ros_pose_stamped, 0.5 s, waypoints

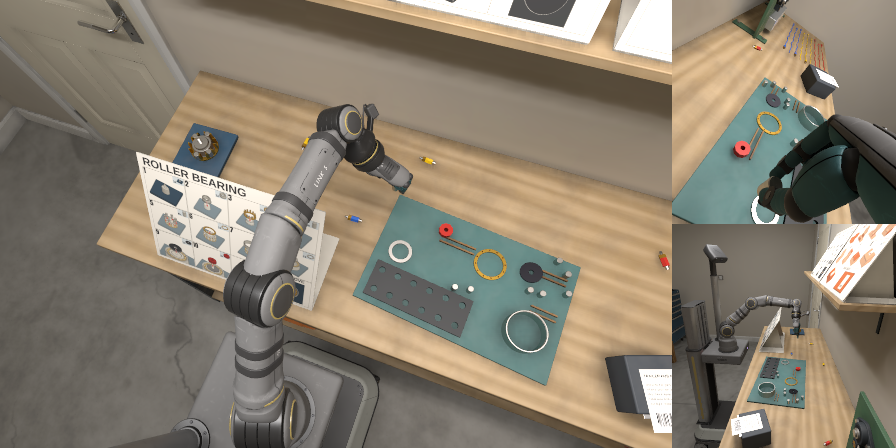R 571 -77 1079, 17 -4 -98, -25 -97 0, 3, tips 13 26 104, 14 48 106, 5 37 54. Base. Camera 169 -139 1871, 32 18 -93, 36 -93 -5
pose: {position: {x: 0.5705, y: -0.0775, z: 1.0790}, orientation: {x: 0.988, y: -0.128, z: 0.087, w: 0.010}}
gripper: {position: 0.0033}
thumb: {thumb_x: 0.0129, thumb_y: 0.0264, thumb_z: 0.1045}
index: {index_x: 0.0138, index_y: 0.0479, index_z: 0.1056}
middle: {middle_x: 0.0052, middle_y: 0.0366, middle_z: 0.0545}
base: {forward: 0.0000, left: 0.0000, turn_left: 0.000}

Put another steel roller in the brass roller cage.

pose: {position: {x: 0.5705, y: -0.0788, z: 1.0789}, orientation: {x: 0.988, y: -0.127, z: 0.087, w: 0.009}}
gripper: {position: 0.0000}
thumb: {thumb_x: 0.0139, thumb_y: 0.0343, thumb_z: 0.1024}
index: {index_x: 0.0147, index_y: 0.0406, index_z: 0.1028}
middle: {middle_x: 0.0051, middle_y: 0.0366, middle_z: 0.0543}
base: {forward: 0.0001, left: 0.0210, turn_left: 0.000}
